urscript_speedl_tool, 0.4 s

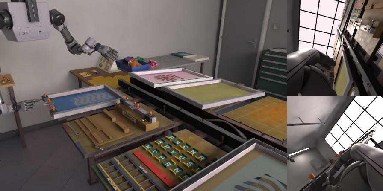R -812 656 1564, 84 0 54, 51 -34 -79, 10, tips 15 29 124, 22 64 126, 5 44 74, -11 40 66, -27 37 59. L -253 386 1773, 65 74 18, -52 26 81, 96, tips 15 12 123, 26 -105 124, 5 -106 125, -16 -106 122, -40 -102 103. Base. Camera 668, 0 36 93, 100 0 0

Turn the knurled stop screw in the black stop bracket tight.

speedl(in_tool([0.001, -0.004, 0.000, 0.01, 0.01, 0.11]), a=5) # right
rq_move(249) # right
set_thumb([0.000, 0.008, 0.000]) # right
set_index([-0.001, 0.000, -0.002]) # right
set_middle([0.000, 0.000, 0.000]) # right
set_ring([0.000, 0.000, 0.000]) # right
set_little([0.000, 0.000, 0.000]) # right
speedl(in_tool([0.000, 0.000, 0.000, 0.00, 0.00, 0.00]), a=5) # left
rq_move(0) # left
set_thumb([0.000, 0.000, 0.000]) # left
set_index([0.000, 0.000, 0.000]) # left
set_middle([0.000, 0.000, 0.000]) # left
set_ring([0.000, 0.000, 0.000]) # left
set_little([0.000, 0.000, 0.000]) # left
set_base([0.000, 0.000, 0.000])
